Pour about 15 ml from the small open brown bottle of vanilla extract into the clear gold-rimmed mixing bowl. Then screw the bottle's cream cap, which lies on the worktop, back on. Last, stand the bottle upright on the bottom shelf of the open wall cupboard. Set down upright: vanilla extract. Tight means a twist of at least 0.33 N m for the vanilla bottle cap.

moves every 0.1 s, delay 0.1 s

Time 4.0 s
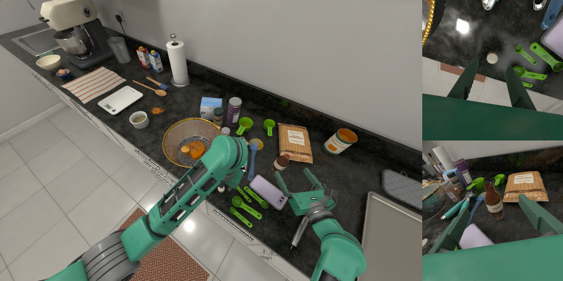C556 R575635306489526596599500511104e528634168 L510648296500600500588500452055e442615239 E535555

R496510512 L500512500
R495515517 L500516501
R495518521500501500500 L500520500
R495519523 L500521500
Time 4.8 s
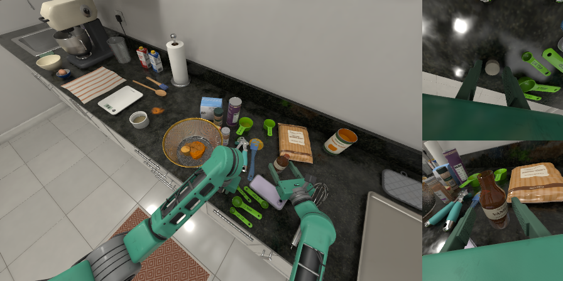C556 R572647321489526596599501511075e531633177 L510661296500600500588500453042e440621238 E535555

R499504510 L500506500
R499502507 L500504500
L500503500
L500503500500500500500
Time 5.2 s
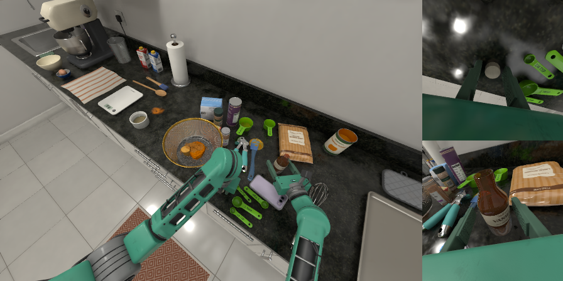C556 R571648325490526596599501511075e533631180 L510663296500600500588500453042e440622237 E535555

hold
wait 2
R503500500500500500460 L500503500500500500490
R505500501500500500460 L500503500500500500490
R504500501500500500460 L500503500500500500490
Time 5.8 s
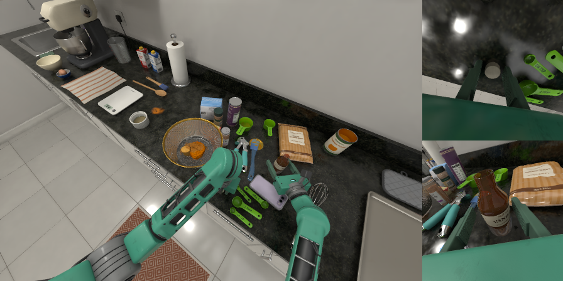C556 R571648325490526596599501511075e533631181 L510663296500600500588500453041e440622237 E535555

hold
L500502500500500500461
R500499500500500500460
R500499500500500500460 L500500500
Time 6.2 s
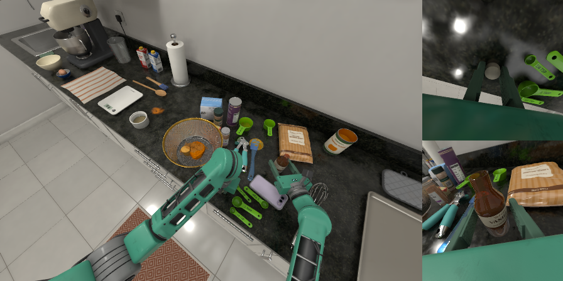C556 R572648325490526596599501511061e533631181 L510663296500600500588500453027e440622237 E535555

R500500500500500500460
R500500500500500500490
R500500500500500500490
R500500500500500500490
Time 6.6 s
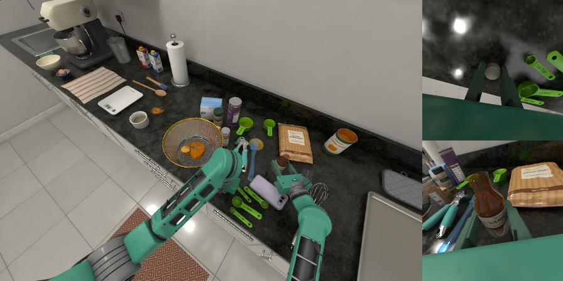C556 R572648325490526596599501511046e533631181 L510663296500600500588500453027e440622237 E535555

hold
hold
hold
hold
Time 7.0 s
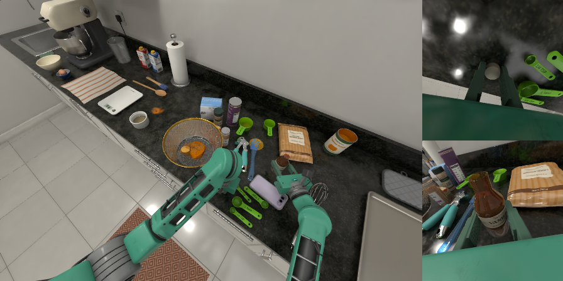C556 R572648325490526596599501511046e533631181 L510663296500600500588500453027e440622237 E535555

R500498500 L500499500
R500494500e500496500 L500494500e499493499
R500487500e500489500 L500487500e499486499
R500480500e500481500 L500480500e500480500
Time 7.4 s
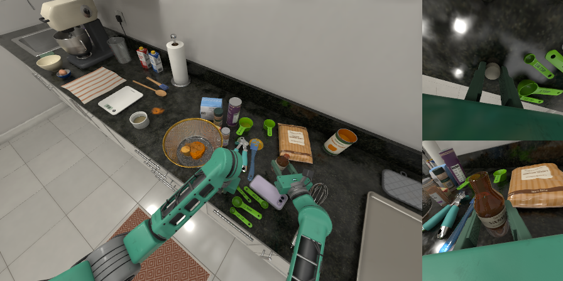C556 R572648325490526596599501511046e533632181 L510663296500600500588500453027e440622237 E535555

R501474500e500477500 L500475500e500477500
R500470500e500476500 L500470500e500475500
R500473500e500477500 L500474500e500476500
R500475500e500477500 L500476500e500477500
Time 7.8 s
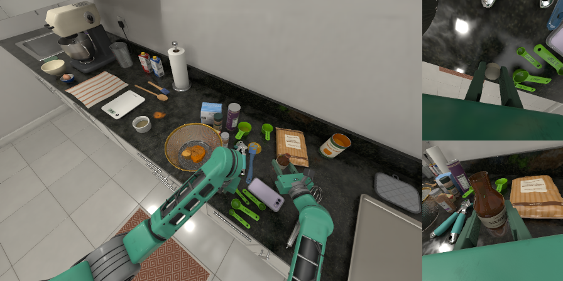C556 R572646325490526596599500511046e533632181 L510661296500600500588500453027e440622237 E535555

R500478500e500477500 L500479500e500477500
R500477500e500476500 L501477501e500477500
R500476500e500476500 L500476500e500477500
R500476500e500477500 L500476500e500477500
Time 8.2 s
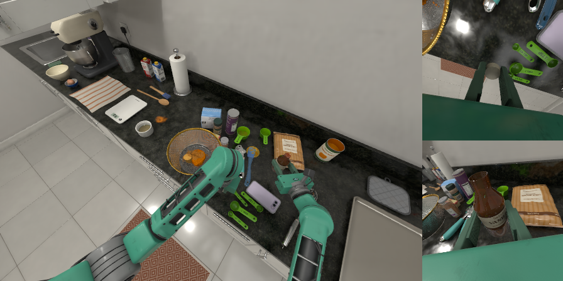C556 R572646325490526596599501511046e533632181 L510661296500600500588500453027e440622237 E535555

R500478500e500478500 L500478500e499477499
R500479500e500478500 L500480500e499478500
R500479500e500477500 L500479500e499478500
R500482500e500477500 L500481500e499479499
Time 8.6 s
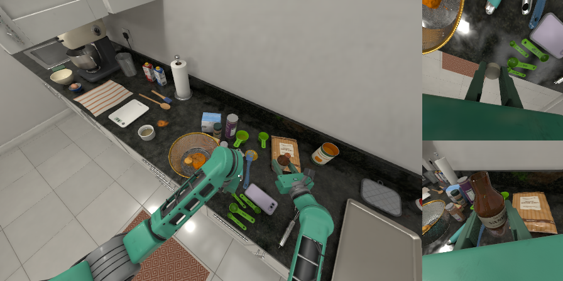C556 R572646325490526596599501511046e533632181 L510661296500600500588500453027e440622237 E535555

R500487500e500481500 L500486500e499483499
R500494500 L500494500e499491499
hold
hold
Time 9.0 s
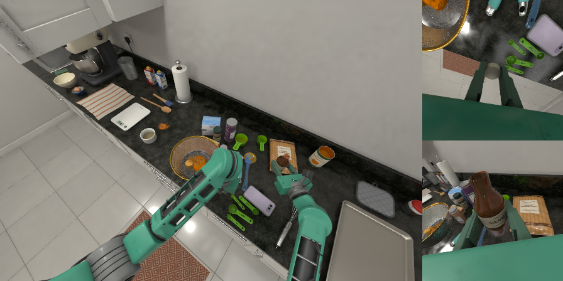C556 R572648325490526596599501511046e533631181 L510663296500600500588500453027e439621237 E535555

hold
hold
hold
R494501501500499500500 L500496500
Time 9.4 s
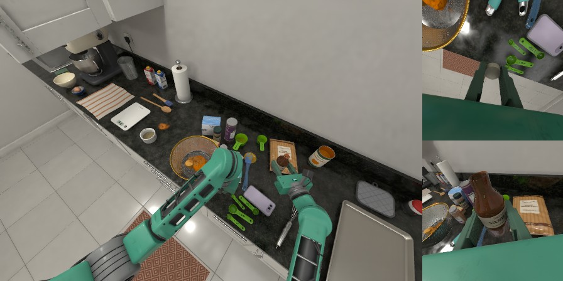C556 R572648325490526596599501511046e533631181 L510663296500600500588500453027e439621237 E535555

R486503503500497500500 L500492500
R474506506500494499500 L497487501
R464507509500492499500 L492484503500499500500
R454508511500491499500 L484482506500497500500
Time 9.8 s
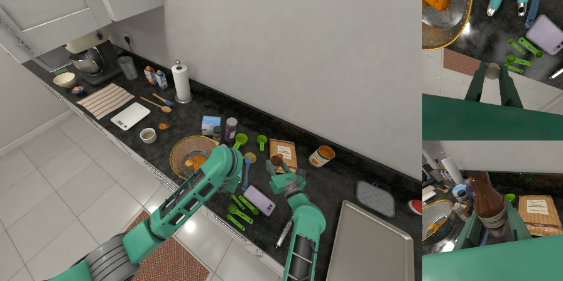C556 R567649326486526595599500515046e532631182 L510660296500600500588500453027e440620237 E535555

R448507512501491499500 L476484509500496500500
R445505513501492498500 L467489511500496500500
R445503513501492497500 L461494513500495500500
R445502513501493496500 L458497514500495501500
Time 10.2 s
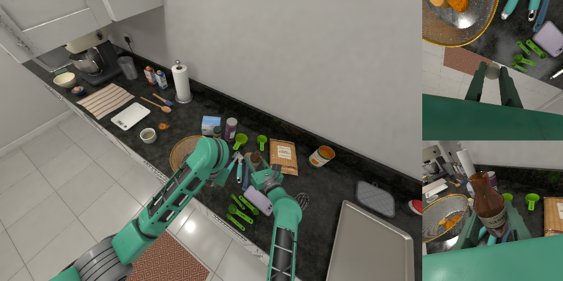C556 R543652332474526593596497528046e529631183 L498654300501600500591499458027e436619236 E535555

R446501514502493496500 L457499515500495501500
R445501514502494496500 L461500513500496501500
R446500513501494496500 L467500512500497500500
R449501513502493495500 L476500508500498500500
